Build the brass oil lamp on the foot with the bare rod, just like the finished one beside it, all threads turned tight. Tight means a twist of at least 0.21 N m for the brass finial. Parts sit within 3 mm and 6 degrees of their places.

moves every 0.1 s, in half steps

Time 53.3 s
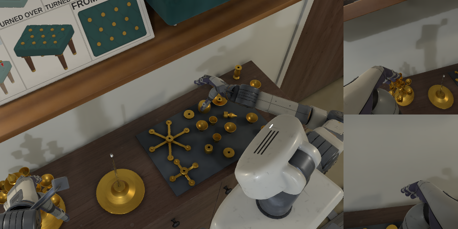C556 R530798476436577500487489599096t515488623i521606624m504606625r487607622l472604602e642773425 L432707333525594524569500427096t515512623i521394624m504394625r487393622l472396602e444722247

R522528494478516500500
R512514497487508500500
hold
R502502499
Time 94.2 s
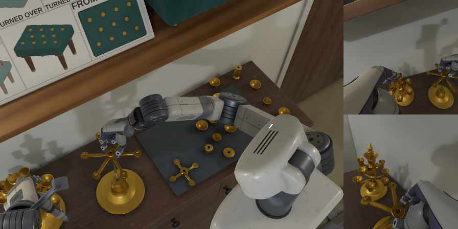C556 R454762394480590461411500545014t516526625i515565626m507545563r490543556l478542551e549761435 L432707333525594524569500427096t515512623i521394624m504394625r487393622l472396602e443722247

hold
hold
hold
R502506499
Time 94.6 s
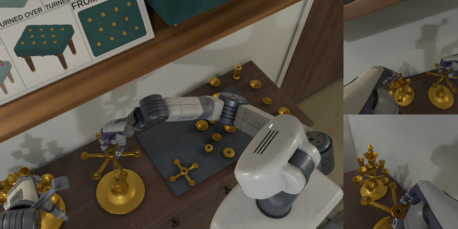C556 R454762394480590461411500545014t516526625i515565626m507545563r490543556l478542551e549761434 L432707333525594524569500427096t515512623i521394624m504394625r487393622l472396602e443722247

R502522499
R500548500
R499568498
R499584498
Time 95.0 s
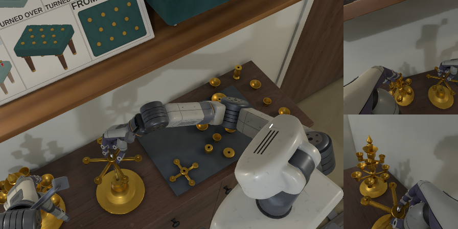C556 R454772394480590461411500545014t515526625i515564626m507545563r490543556l478542551e552766434 L432707333525594524569500427096t515512623i521394624m504394625r487393622l472396602e443722247

R501592497
R500592500e532542489
R500592500e532538487
R500592500e529536486
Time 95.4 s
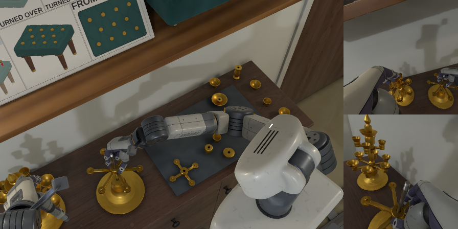C556 R454790394481590460411501545014t515526625i515564626m507545563r490543556l478542551e558774431 L432707333525594524569500427096t515512623i521394624m504394625r487393622l472396602e444721247

R501590497e525536483
R499576498e522530485
R499554498e515522489
R499532498e508512494
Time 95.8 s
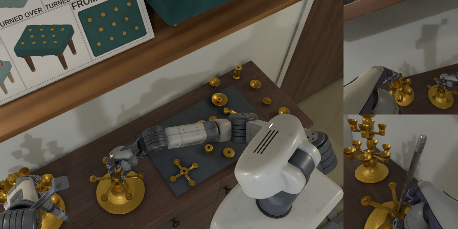C556 R454805394480590461411500545014t515526625i515564626m507545563r490543556l478542551e562780428 L432707333525594523569500427096t515512623i521394624m504394625r487393622l472396602e444721247

R501516497e505506496
R499502498e502502499
hold
hold
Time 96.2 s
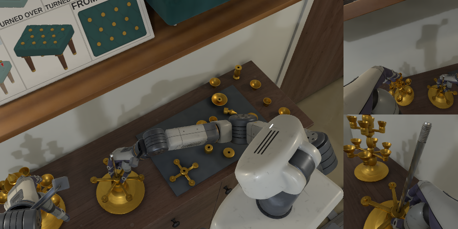C556 R454806394480590461411500545014t515526625i515564626m507545563r490543556l478542551e563781428 L432707333525594524569500427096t515512623i521394624m504394625r487393622l472396602e444722247

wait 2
R499500498t503519495i503481494
Rt500499500i500499500
Rt500498500i500502500
Rt500496500i500504500
Rt500492499i500510499m500500502r500499502l500499501
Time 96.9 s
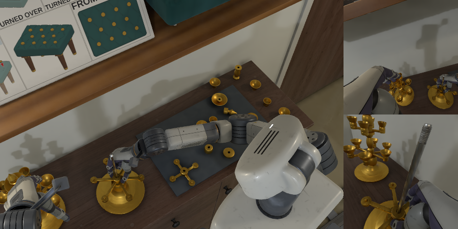C556 R454806393480590461411500545019t515522625i515568626m507545563r490543556l478542551e563781428 L432707333525594524569500427096t515512623i521394624m504394625r487393622l472396602e443722247

Rt500490499i500513499m500497504r500497503l500499504
Rm500498507r500498506l500499503
Rt500499500i500503500m500499508r500499504l501499505
Rt500503500i500498500l500500503
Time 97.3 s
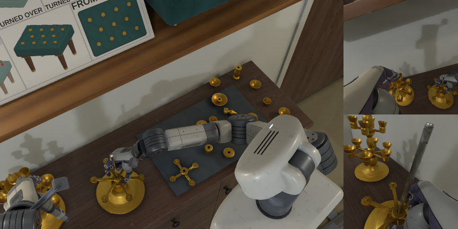C556 R454806393480590461411500545031t515515624i515579626m507543571r490540561l479540556e563781428 L432707333525594524569500427096t515512623i521394624m504394625r487393622l472396602e443722247

Rm499501504r500500502l500500503
Ri500498500r500500502l500500502
Rm500500502r500500502
R502494504m500500501r500500502
R504482509r500500502l500500501
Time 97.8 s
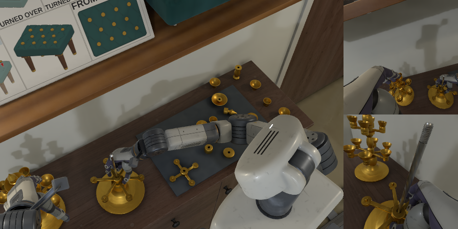C556 R454806393480590461411500545027t515517624i515576626m506543574r490540564l478540558e563781428 L432707333525594524569500427096t515512623i521394624m504394625r487393622l472396602e443722247

R506472513r500500502
R509468514
R507476510l501499501
R503486505
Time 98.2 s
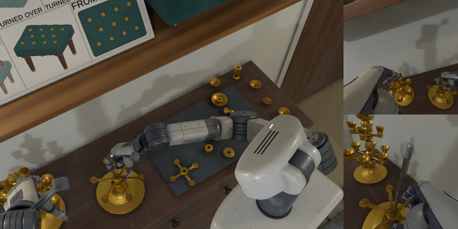C556 R455800396480590461411500545027t515517624i515576626m506543574r490540566l478540559e563779430 L432707333525594524569500427096t515512623i521394624m504394625r487393622l472396602e443722247

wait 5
R501500502
hold
hold
hold
Rt500499500i500501500m500500501
Rt500493501i501509501m500501509
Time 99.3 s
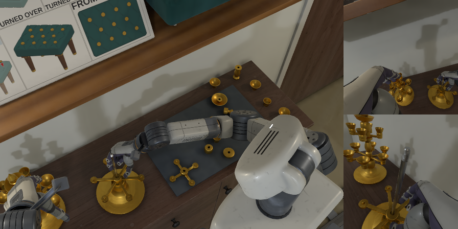C556 R455800396480590461411500545028t515517624i515576626m506543574r490540566l479539560e563779430 L432707333525594524569500427096t515512623i521394624m504394625r487393622l472396602e443722247

Rt500483501i503519501m498514535
Rt500477500i507524499m498537547
Rt500478498i506520498m500558539
Rt500486498i506512498m502544518
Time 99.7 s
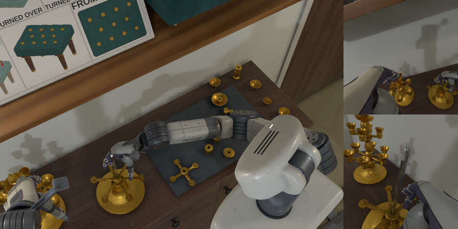C556 R455800396480590461411500545079t515495625i521601625m504577623r490540566l479539560e563779430 L432707333525594524569500427096t515512623i521394624m504394625r487393622l472396602e443722247

Rm502529503
Rt500497499m501512499
hold
Rt500503501i500498501m500499500
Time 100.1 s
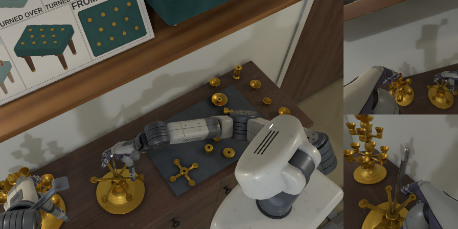C556 R455800396480590461411500545096t515488623i524604625m506606625r490540566l479539560e563779430 L432707333525594524569500427096t515512623i521394624m504394625r487393622l472396602e443722247

R507500505t500517502i500488501m500488500
R518500516500498500500t500516501
R539498535500496500500i500490499m500489499
R562498555500492500500t500508499i500492499m500489500e568486541
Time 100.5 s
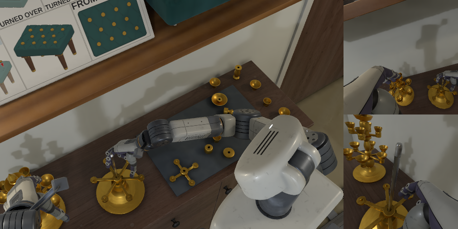C556 R459800399481590461410500544074t515504625i523592626m506594625r490540566l479539560e567779432 L432707333525594524569500427096t515512623i521394624m504394625r487393622l472396602e443722247

R579496569500490500500t500506500i500497500m500494500
R586496574502488499500i500495500m500495500
R589496575502488499500t500503500i500499500m500499500
R589498575500488500500t501509500i500495500m500497500r500500499l500500499
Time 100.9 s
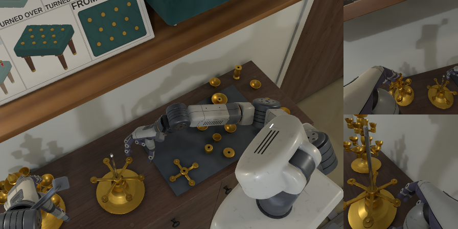C556 R475799413484590460407500538062t515510624i523586625m506587625r490540566l479539560e585775441 L432707333525594524569500427096t515512623i521394624m504394625r487393622l472396602e444721247

R589500575500488500500t500501500i500499500m500499500r499500500
R587504576500488500500t500498500i500498500m500498500
R586508574502488499500r500500501
R586514574502488499500l500500501
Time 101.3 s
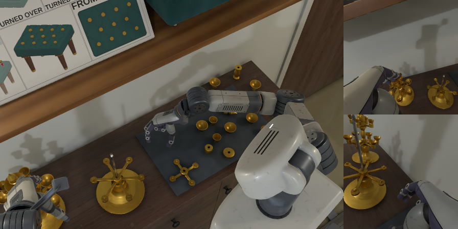C556 R492800428487591460405499530059t515511624i523584625m506585625r490540566l479539559e604769445 L432707333525594524569500427096t515512623i521394624m504394625r487393622l472396602e444721247

R586518574502488499500
R587522576500488500500
R586526574500488500500e568466499
R586530574500488500500
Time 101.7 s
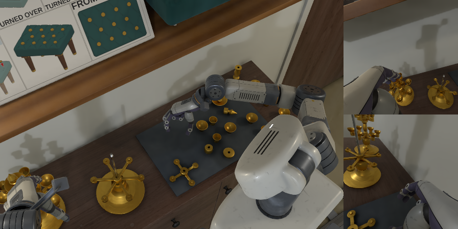C556 R509804442490591460403499523059t515510624i523584625m506584625r490540566l479539560e619763445 L432707333525594524569500427096t515512623i521394624m504394625r487393622l472396602e444721247

R586532574502488499500
R583530571502490499500
R578534567502490499500
R567538557500490500500
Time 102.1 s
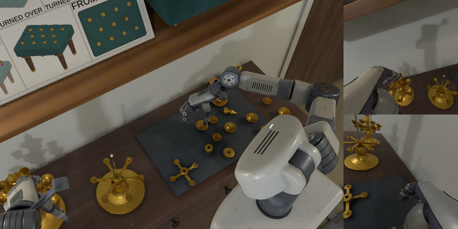C556 R526810456493591460401499516059t515510624i523584625m506584625r490540566l479539560e629759443 L432707333525594524569500427096t515512623i521394624m504394625r487393622l472396602e443722247

R545542538
R520542519
R504532503501498497500
hold
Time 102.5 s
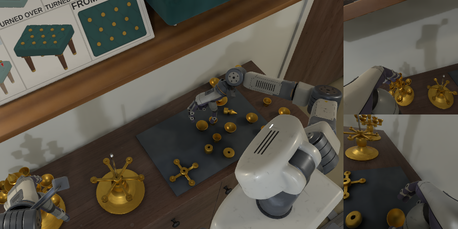C556 R532818461494591459401500513059t515510624i523584625m506584625r490540566l479539560e629761442 L432707333525594524569500427096t515512623i521394624m504394625r487393622l472396602e443722247

hold
hold
R501510502
R502520504
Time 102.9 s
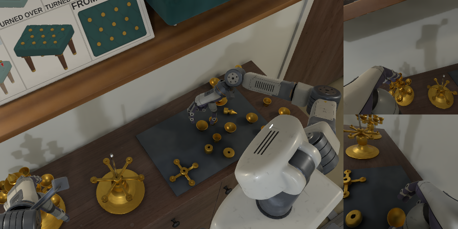C556 R532818461495591460401500512059t515510624i523584625m506584625r490540566l479539560e629761442 L432707333525594524569500427096t515512623i521394624m504394625r487393622l472396602e443722247

R501530502
R501530502
R502530499
R500524500
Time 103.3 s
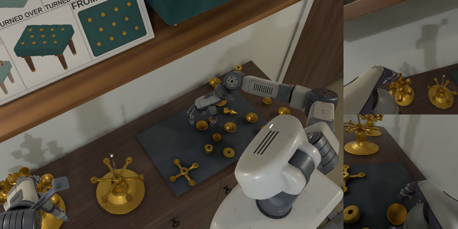C556 R532824462495591460401500512059t515510624i523584625m506584625r490540566l479539560e628764441 L432707333525594524569500427096t515512623i521394624m504394625r487393622l472396602e443722247

R500516500
R500510500
hold
R500502500
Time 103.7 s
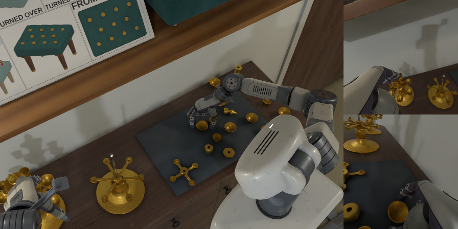C556 R532827461495591460401500512059t515510624i523584625m506584625r490540566l479539560e627765441 L432707333525594524569500427096t515512623i521394624m504394625r487393622l472396602e443722247

hold
Rt500505500i500495500m500495500
hold
Rt500505500i500495500m500495500
Rt500504500i500495500m500495500
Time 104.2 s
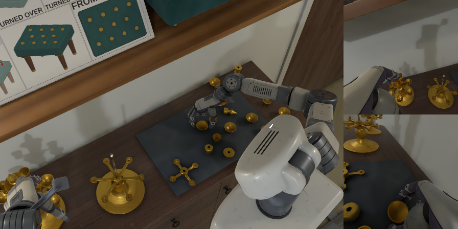C556 R532827462495591460401500512050t515514624i523579625m506580625r490540566l479539560e627765441 L432707333525594524569500427096t515512623i521394624m504394625r487393622l472396602e443722247

Rt500504500i500495500m500495500
Rt500504500i500495500m500495500
Rt500504500i500495500m500495500
Rt500504500i500495500m500495500
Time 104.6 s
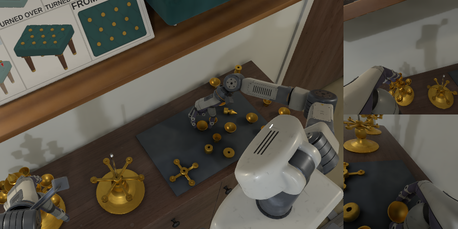C556 R532827462495591460401500512041t515518625i523574626m506574625r490540566l479539560e627765441 L432707333525594524569500427096t515512623i521394624m504394625r487393622l472396602e443722247

Rt500499500i501500500m500495500
Ri500501500m500495500
Rt500503500i500498500m500499500
Rt501509499i499495499m500499499r500500499l500500499
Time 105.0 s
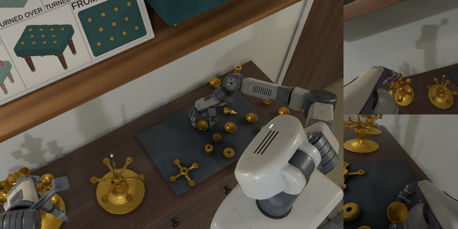C556 R532827462495591460401500512040t515517625i524573626m506569626r490540566l479539560e627765441 L432707333525594524569500427096t515512623i521394624m504394625r487393622l472396602e443722247

Rt501510499r500500497l501500497
Rt500507499
R500492500t500507499i500496499m500497499r500500497
R500480500t501508498i500495499r500500497l501500497
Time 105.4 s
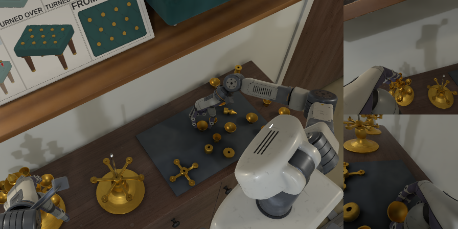C556 R532827462495591460401500512037t515519625i524572625m506570625r490540563l479539557e627765441 L432707333525594524569500427096t515512623i521394624m504394625r487393622l472396602e443722247

R494464496r500500497
R484450490t501509498i499494499m500496499r500500497
R460446477501498502500t501510499r500500497l500500498
R435452460t501511499i499493499m500495499l500500498e468496516
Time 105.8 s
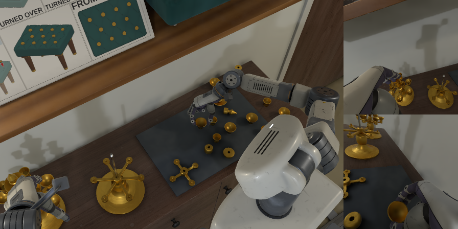C556 R529818460495592460401500512036t515520624i524572625m506570625r490540560l479539554e627762442 L432707333525594524569500427096t515512623i521394624m504394625r487393622l472396602e443722247

R412462445500496500500t501512498r500501497l500501498e446508517
R403468440499494498500e433514517
R399470437l500501499e425520514
R399470437500496500500r499501499l500501499e419518512
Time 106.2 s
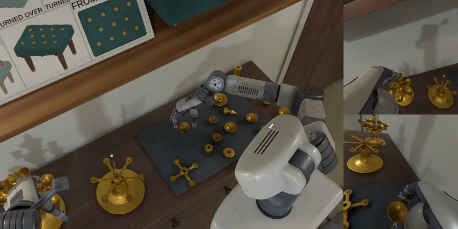C556 R511812448497591459400500509036t515520624i524572625m506569625r491541557l479540552e615765445 L432707333525594523569500427096t515512623i521394624m504394625r487393622l472396602e444721247

R400468439501496502500e416514509
R402468438501494502500
R400468439500494500500i499492499r500502499l500501499
R399470437
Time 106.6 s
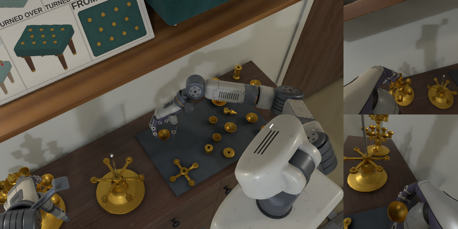C556 R494806438497591460400500506036t515520624i524572625m506569625r490541557l479541552e598767446 L432707333525594524569500427096t515512623i521394624m504394625r487393622l472396602e443721247

R400470439500496500500
R402470438501496502500
R402468438501494502500
R399468437
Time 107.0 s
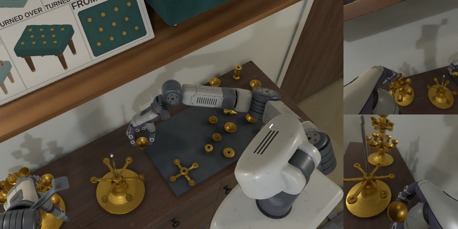C556 R472800424499591459400500502036t515520624i524572626m506569625r490543556l478542551e578767444 L432707333525594523569500427096t515512623i521394624m504394625r487393622l472396602e443721247

R400470439500496500500
R399472437500496500500e395476470
R399480437500494500500
R399488437
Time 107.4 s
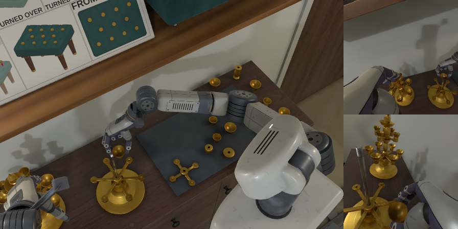C556 R452795412501591459400500499036t515520624i524572626m506569625r490543556l478542551e557763438 L432707333525594523569500427096t515512623i521394624m504394625r487393622l472396602e443722247

R402500438501496502500
R403506440501496502500
R418508448501496502500e419472441
R443508463e444468462
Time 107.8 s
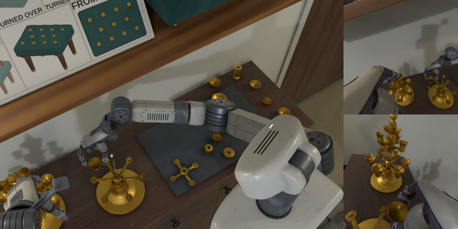C556 R434795400502591459400500495036t515520624i524572626m506569625r490543556l478542551e538759426 L432707333525594524569500427096t515512623i521394624m504394625r487393622l472396602e443721247

R466504481e469474482
R486502493
R498500501500500500500
hold
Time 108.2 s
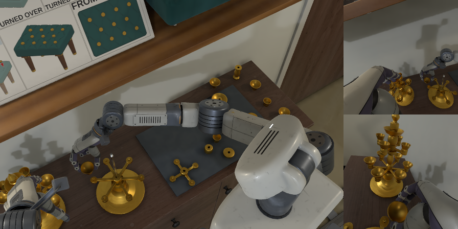C556 R429796398502591460400500495036t515520624i524572626m506569625r490543556l478542551e534756423 L432707333525594524569500427096t515512623i521394624m504394625r487393622l472396602e444721247

hold
R504500494501500502500
R508502489e508498512
R515504480501500502500e514496520
